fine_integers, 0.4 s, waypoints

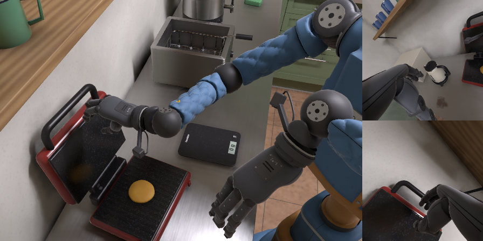R 625 -445 338, 37 -53 -76, 44 -63 65, 38, tips 17 19 124, 26 74 125, 6 74 124, -13 41 66. L 476 -17 449, 0 0 -100, -100 0 0, 96, tips 17 13 122, 29 -106 124, 6 -107 125, -18 -107 121. Camera 728 185 991, -34 -59 -73, -87 50 0
62478,-44517,33781,23452,7401,2711,3825,1676,1925,12390,2596,7356,12465,560,7445,12435,-1314,4061,6638,47552,-1702,44932,22224,-22203,-43,9600,1684,1261,12197,2906,-10595,12350,560,-10687,12460,-1799,-10703,12098

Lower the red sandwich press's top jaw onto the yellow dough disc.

65421,-48679,39106,23122,7417,2798,3988,1684,1885,12411,2601,7517,12468,560,7546,12435,-1310,4015,6734,47550,-1667,44938,22224,-22204,-23,9600,1684,1260,12197,2905,-10594,12350,560,-10686,12460,-1800,-10704,12098
